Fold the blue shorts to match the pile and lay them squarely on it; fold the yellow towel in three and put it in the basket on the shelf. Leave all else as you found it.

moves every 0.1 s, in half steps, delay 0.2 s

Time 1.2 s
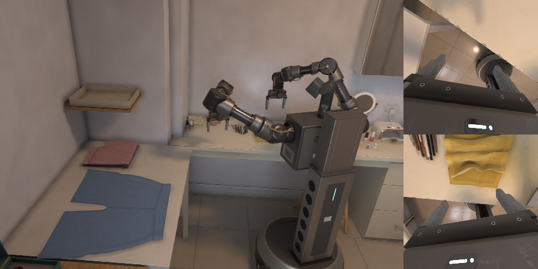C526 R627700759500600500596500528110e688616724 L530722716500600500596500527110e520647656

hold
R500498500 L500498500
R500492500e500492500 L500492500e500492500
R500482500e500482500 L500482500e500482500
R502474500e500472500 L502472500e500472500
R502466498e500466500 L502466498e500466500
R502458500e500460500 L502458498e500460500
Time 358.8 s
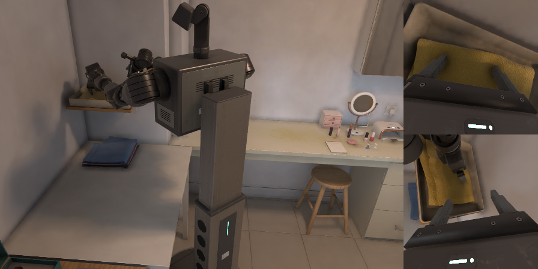C526 R397630692441562552505438579088e485648669 L356663709495581559600500508105e405630617

L505508514504510498500
L505508514502510498500
L505508514502510498500
L507508514504510500500
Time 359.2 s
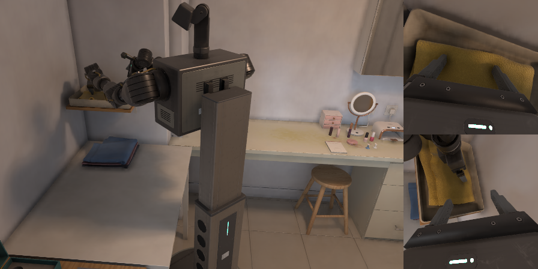C526 R397630692441562552505438579088e485648669 L356663711499579561600500502105e404628617

L507506514504510500500
L507508512502510498500
L505508512502508498500
L505506510502508500500
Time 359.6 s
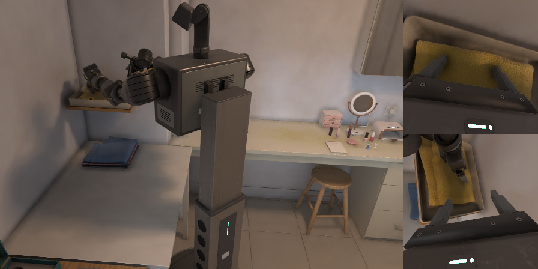C526 R397630692441562552505438579088e485648669 L357663712502578563600500496105e402625617

L505506510502506500500
L505508510502506498500
L504508508502504498500
hold
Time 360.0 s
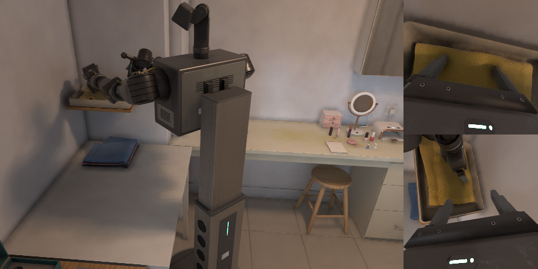C526 R397630692442562552505438579088e485648669 L357663714505577564600500491105e400622617

L504508506500502500500
hold
hold
L504498504500500500496
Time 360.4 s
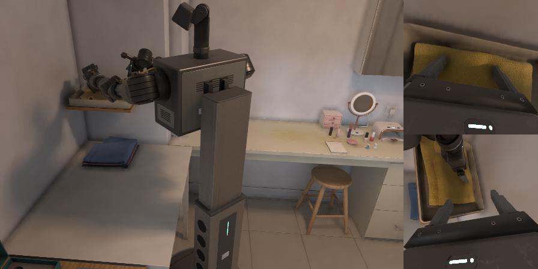C526 R397630692441562552505438579088e485648669 L357663714506576564599500490105e399621617

L502488502
L502484502500502500496
L500480500498500500496
L498478494496500500496
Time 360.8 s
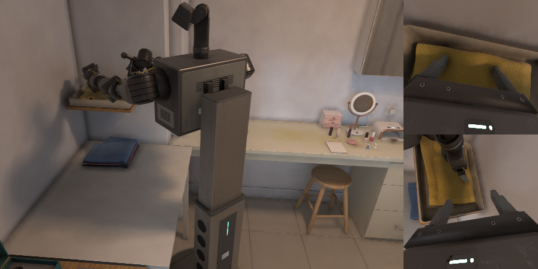C526 R397631693442562552505438579088e485648669 L357661714506577564599500490099e400622617

L495480488496500500496
L493482486494500502496
L491486484494498502496
L489486479492498500496
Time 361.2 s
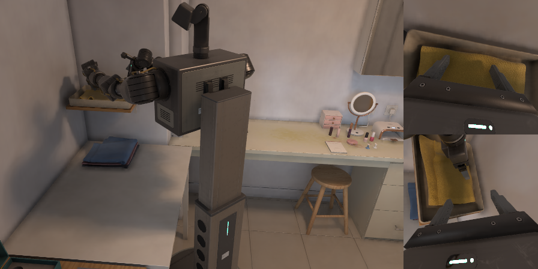C526 R397630693442562552505438579088e485648669 L357657713507578562599500490091e400621618

L487488475492498500496
L485486473492498502496
L487490471492500502496
L488492469492500500496
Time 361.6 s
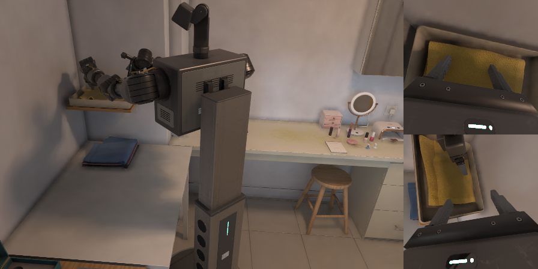C526 R397630693442562552505439579088e485648669 L354655709505581558600500491083e399621617

L486494469492498500496
L486498469492498500496
L486500469492498502496
L486504465492500502496
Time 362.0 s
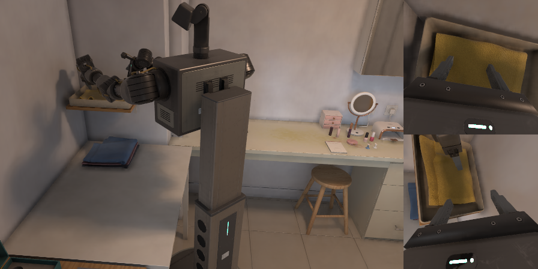C526 R397630693442562552505439579088e485648669 L351653702505584553600500492075e398623616

L486504463492500502496
L486506465492500500496
L488508469492498500496
L489510473492498500496
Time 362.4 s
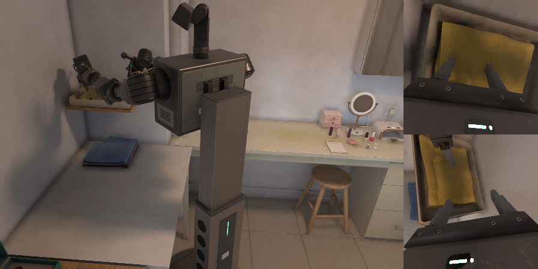C526 R397630693442562552505439579088e485648669 L348654695504587549600500492067e397625614

L493510478494500500496
L495510486494500500496
L498512492496500502496
L498516496496500502496
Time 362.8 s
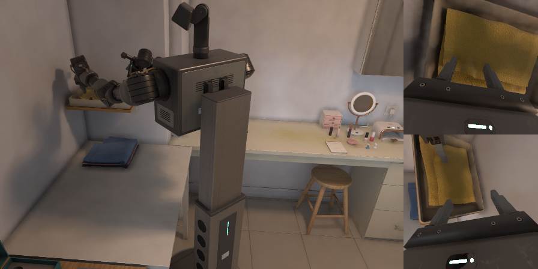C526 R397630693442562552505439579088e485648669 L346656690504589545600499493059e396627613

L500522496498500500496
L500522498498500500496
L502522500500500500496
L500514500500500500496
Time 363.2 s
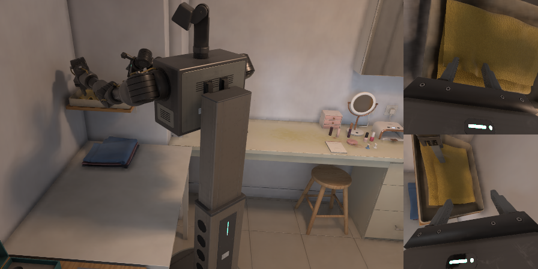C526 R397630693442562552505439579088e485648669 L346659689503591542600500493051e396628612

L500506500500500500496
L500500500500500500496
hold
hold
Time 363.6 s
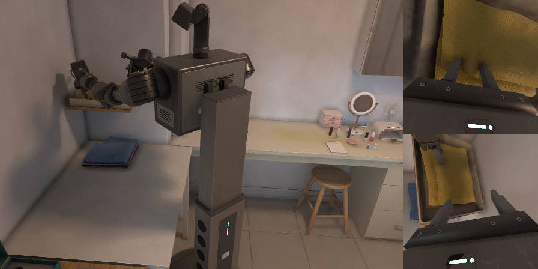C526 R397630693442562552505439579088e485648669 L346662690503591542600500493043e396629612

L502500500500500500496
hold
L500500500500500500496
L500500500
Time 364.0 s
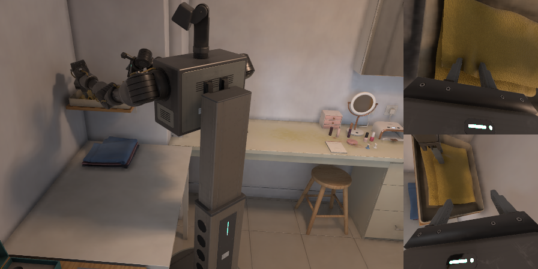C526 R397630693442562552505438579088e485648669 L346662690503591542600500493039e396629612

L500500500500500500496
hold
L500500500500500500496
hold
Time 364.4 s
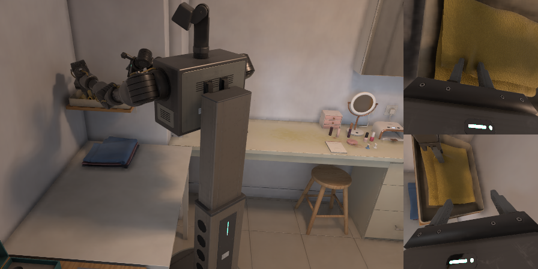C526 R397630693442562552505438579088e485648669 L346662690503591542600500493031e396629612

L500500500500500500496
hold
L500500498500500500496
hold
